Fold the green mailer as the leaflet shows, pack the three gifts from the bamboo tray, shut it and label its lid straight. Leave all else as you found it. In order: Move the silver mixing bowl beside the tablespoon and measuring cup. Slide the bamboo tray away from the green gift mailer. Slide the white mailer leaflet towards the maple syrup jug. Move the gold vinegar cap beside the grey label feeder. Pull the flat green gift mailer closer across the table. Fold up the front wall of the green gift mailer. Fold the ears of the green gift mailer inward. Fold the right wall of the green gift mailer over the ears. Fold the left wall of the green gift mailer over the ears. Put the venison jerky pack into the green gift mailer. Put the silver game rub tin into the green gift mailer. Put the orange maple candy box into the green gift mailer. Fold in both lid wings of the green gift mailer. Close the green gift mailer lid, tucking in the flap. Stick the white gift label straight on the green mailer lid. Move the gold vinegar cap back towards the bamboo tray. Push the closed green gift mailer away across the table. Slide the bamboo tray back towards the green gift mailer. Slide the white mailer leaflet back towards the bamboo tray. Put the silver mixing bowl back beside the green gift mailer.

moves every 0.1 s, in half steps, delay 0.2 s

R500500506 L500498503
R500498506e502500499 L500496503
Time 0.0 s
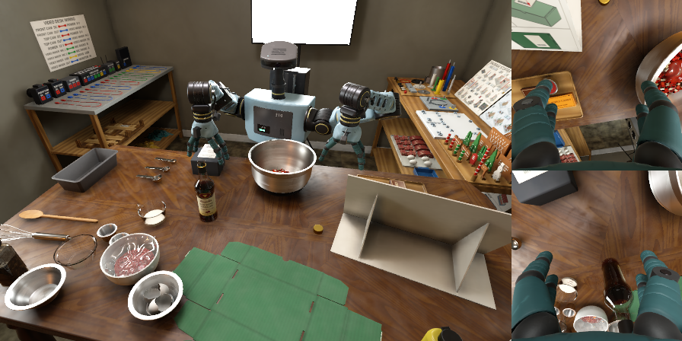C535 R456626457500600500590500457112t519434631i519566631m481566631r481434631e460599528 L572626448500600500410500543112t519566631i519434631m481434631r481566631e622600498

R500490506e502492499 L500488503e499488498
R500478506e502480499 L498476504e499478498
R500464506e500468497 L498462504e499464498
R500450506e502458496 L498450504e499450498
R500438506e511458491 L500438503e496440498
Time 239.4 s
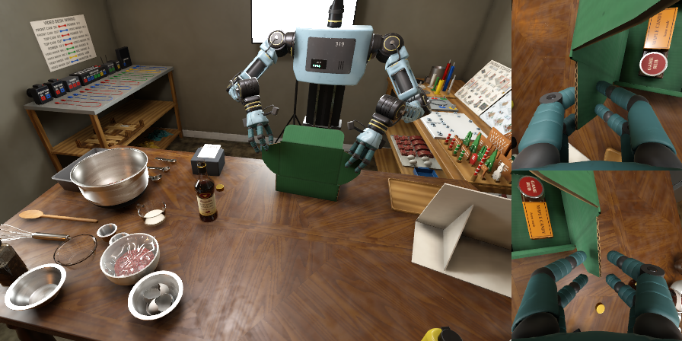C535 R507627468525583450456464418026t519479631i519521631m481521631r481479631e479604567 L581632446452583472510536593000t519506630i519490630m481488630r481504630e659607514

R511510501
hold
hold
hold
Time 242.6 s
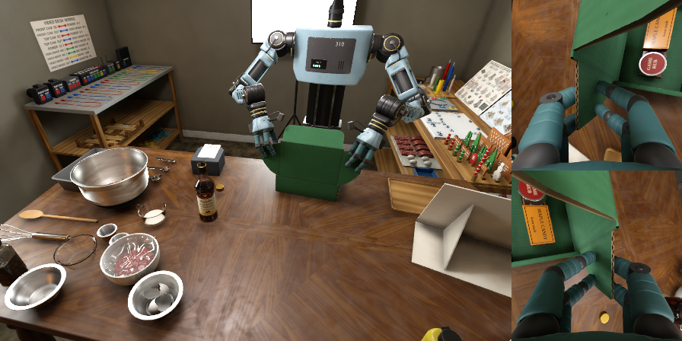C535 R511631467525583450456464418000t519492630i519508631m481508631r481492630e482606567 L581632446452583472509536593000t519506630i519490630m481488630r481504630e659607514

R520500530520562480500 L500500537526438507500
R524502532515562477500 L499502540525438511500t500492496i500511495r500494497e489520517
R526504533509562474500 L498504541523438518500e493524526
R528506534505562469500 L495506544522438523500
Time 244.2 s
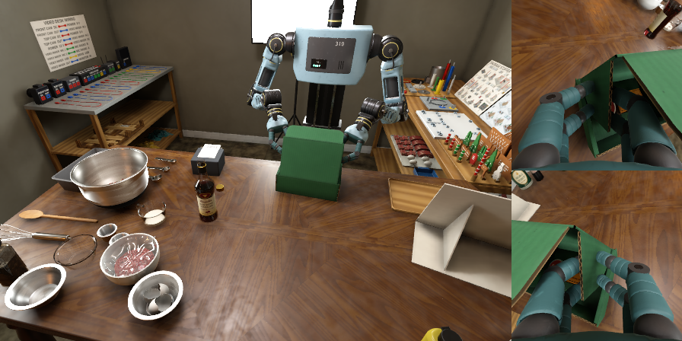C535 R525636481517565426403526501000t519491631i519506630m481507630r481492631e502625592 L577636465445565448419474553000t519506630i519491630m481490629r481505630e657625547

R510524518467500507500 L504528520468500511500
R509524516467500510500 L503530519468500511500
R509526516467498510500 L503530519468500511500
R507526515467500510500 L501530517467500510500
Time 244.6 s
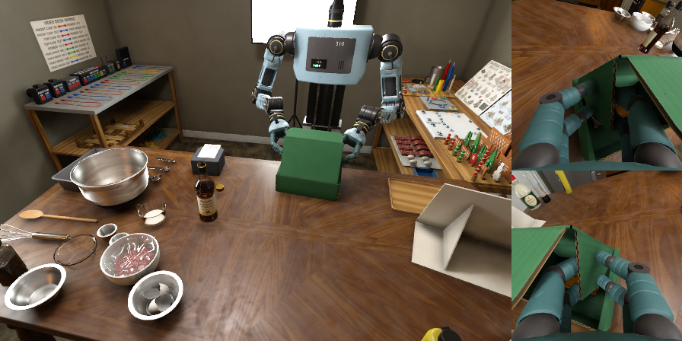C535 R526639483514552416404527501000t519491631i519506630m481507630r481492631e507625604 L578639467441551438420473554000t519506630i519491630m481490629r481505630e659626558

R506522513472498508500t500509496i500491496m500492497r500512494 L502526514472502508500
R505514509481498505500 L501520510
hold
hold
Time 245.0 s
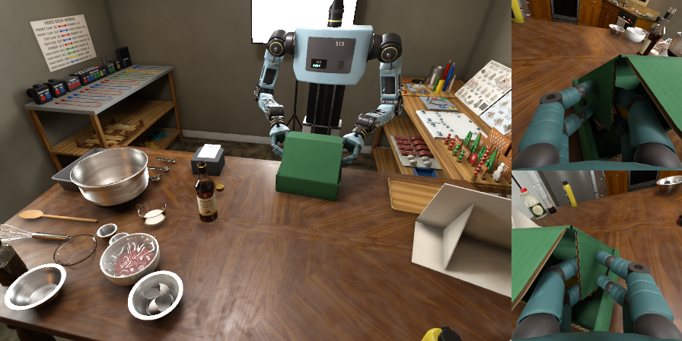C535 R527643485512538408403522497000t519491631i519506630m481507630r481492631e510625611 L578643470439537430421479558000t519506630i519491630m481490629r481506630e661625566

hold
R504500502498500501500
Rt500510495 Li500509496m500505499r500490495
hold
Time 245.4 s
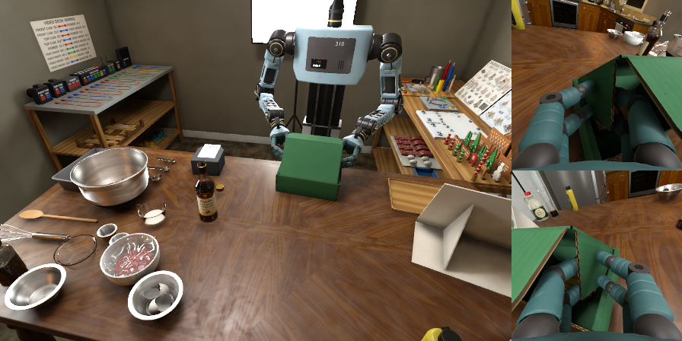C535 R527644486512534407402521495000t519491631i519506630m481507630r481492631e511624613 L578644470438534429422480559000t519506630i519491630m481490629r481506630e662624567

R503498500
L498502501t500496498i500505498m500503499r500495498
Lt500501500i500501500m500500499r500501500
Lt500502500i500498500m500498500r500502500
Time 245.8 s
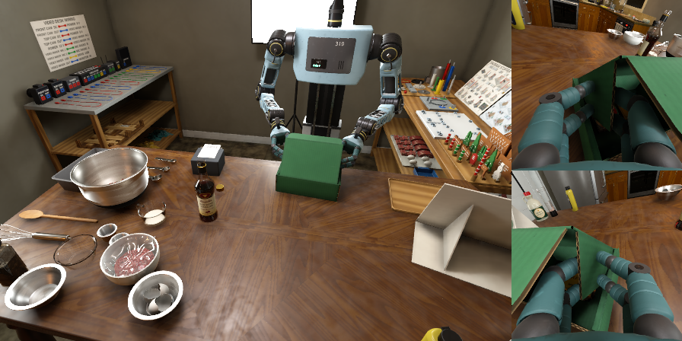C535 R527644486511534407402521496000t519491631i519506630m481507630r481492631e511624613 L578644470438534429422480559000t519507630i519491629m481489629r481506630e662624568

Lt500504500i500496500m500496500r500504500
Lt500512500i500489501m500489501r500513500
Lt500524501i500474501m500473501r500525501
Lt500529501i500466500m500461499r500530501
Li500478500m500473499r500523500
Li500490500m500492500
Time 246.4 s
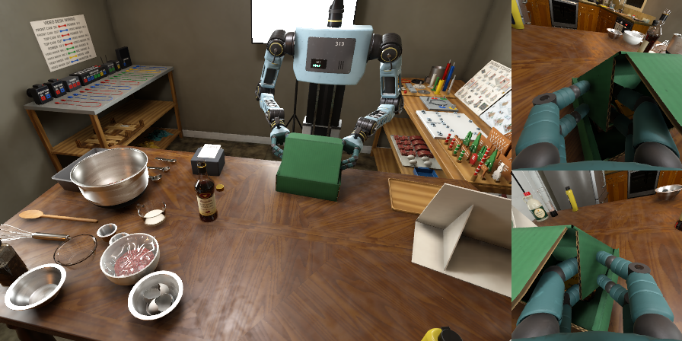C535 R527644486511534407402521496000t519491631i519506630m481507630r481492631e511624613 L578644470438534429422480559023t519519631i519480631m481478631r481517631e662624567

Lm500504500
Lm500506501r500503500
hold
hold
